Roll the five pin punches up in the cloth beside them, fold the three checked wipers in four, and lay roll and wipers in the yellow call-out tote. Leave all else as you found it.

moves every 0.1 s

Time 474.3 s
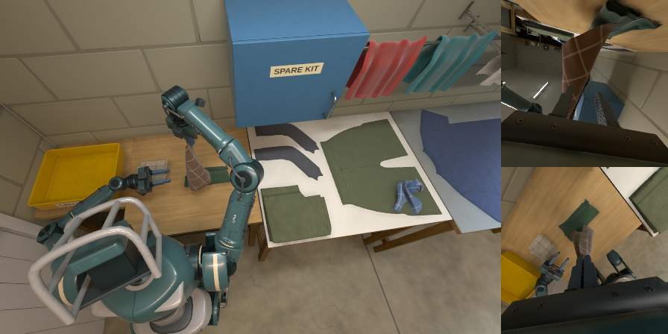C560 R446675371500600500590500457002e498647324 L410733368597503525475500597040e305737299

R500485499 L498486499
R500486499 L498486499
R500486500 L498486500
R500486500 L498486500
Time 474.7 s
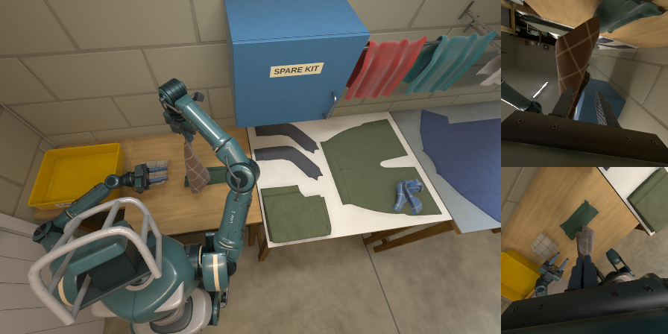C560 R446670371500600500590500457002e495645323 L409728368597503525475500597040e304734300

R500485500 L498486500
R500486500 L499487500
R500492500 L499492500
hold
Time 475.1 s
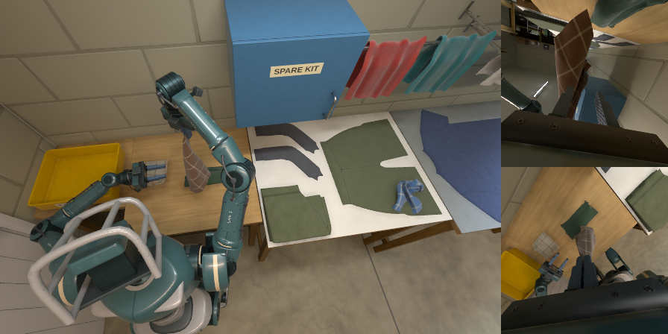C560 R446664371500600500590500457002e492644323 L409722368597503525475500597040e303731301

L500499500
hold
hold
hold
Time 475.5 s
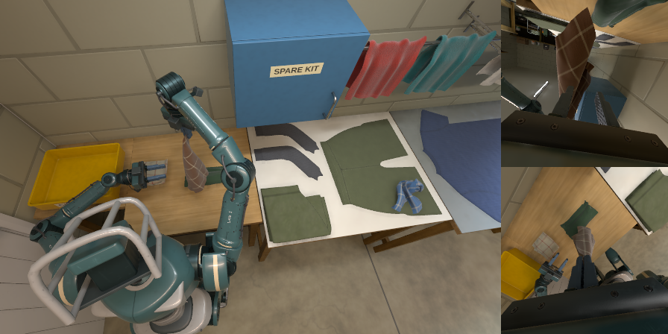C560 R446664371500600500590500457002e492644323 L409722368597503525475500597040e303731301

hold
hold
hold
hold
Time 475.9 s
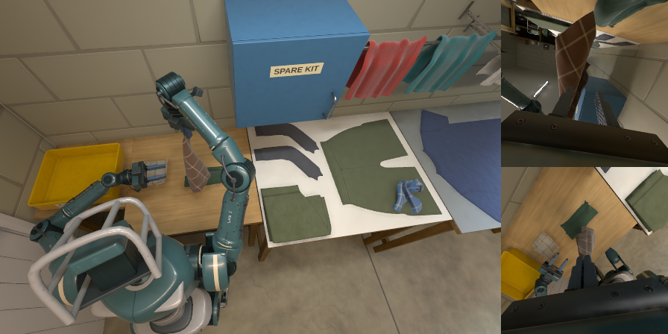C560 R446664371500600500590500457002e492644323 L409722368597503525475500597040e303731301

hold
hold
hold
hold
